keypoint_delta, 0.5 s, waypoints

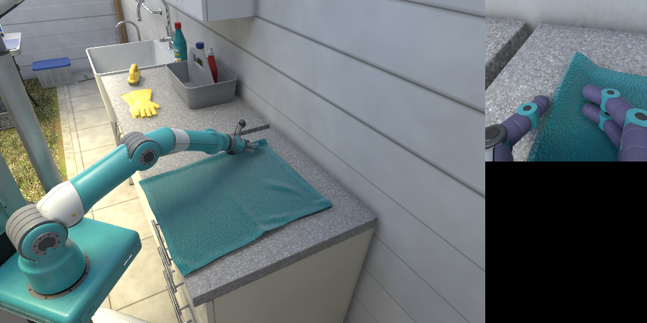R 32 683 1061, 61 46 65, 72 3 -69, 29, tips 0 -22 122, 10 21 123, -10 21 123. Camera 1578, 0 58 81, 100 0 0

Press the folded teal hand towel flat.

R512502512499498504505498497t500500500i500500500m500500500
